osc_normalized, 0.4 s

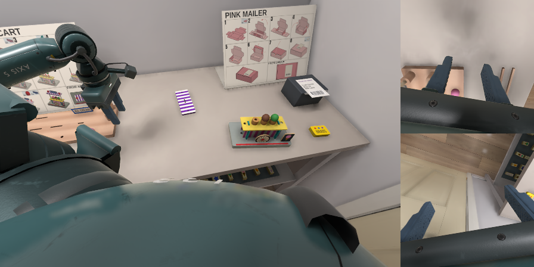R 331 -335 1143, 0 0 -100, 30 95 0, 110. L 267 438 915, 0 -2 -100, -86 -51 0, 46. Base. Head 31 53. Camera 93 38 1278, 52 31 -80, 51 -86 0

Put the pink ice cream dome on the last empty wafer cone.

[0.000, 0.000, 0.000, 0.000, 0.000, 0.000, -1.00, -0.287, 0.505, -0.076, 0.006, -0.005, 0.000, 0.16, 0.000, 0.000, 0.000, 0.000, 0.000]
